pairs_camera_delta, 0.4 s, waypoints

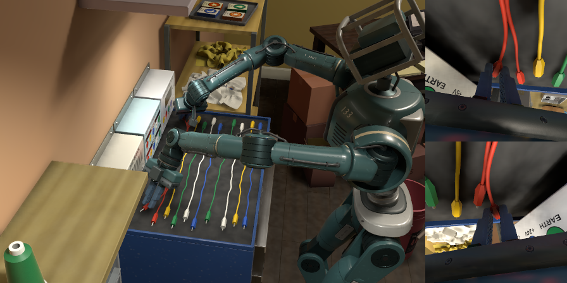R -107 -95 1967, -29 35 89, -93 13 -35, 13. L -188 181 1579, -43 89 12, 77 44 -46, 13. Base. Camera 1082, 3 -82 -57

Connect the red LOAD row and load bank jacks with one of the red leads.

R: position x=+18 y=+2 z=-63 rotation rx=-0.3 ry=-9.6 rz=-5.8 grip=-12 | L: position x=+7 y=-18 z=-11 rotation rx=-0.2 ry=+7.3 rz=+5.2 grip=-12 | base forward=+0 left=+0 turn_left=+0.0
